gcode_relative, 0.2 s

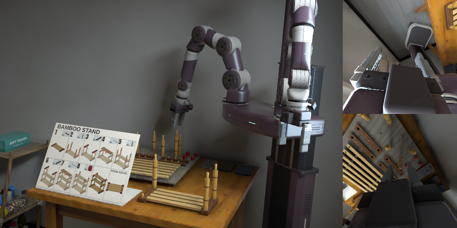R 184 -525 212, 5 -20 -98, -96 -27 0, 40. L 193 353 333, 1 1 -100, 1 -100 -1, 94. Base. Camera 1201 1410 695, -44 -87 -19, -89 44 5

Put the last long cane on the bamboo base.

T1 G91 G1 X0.9 Y1.2 Z-7.8
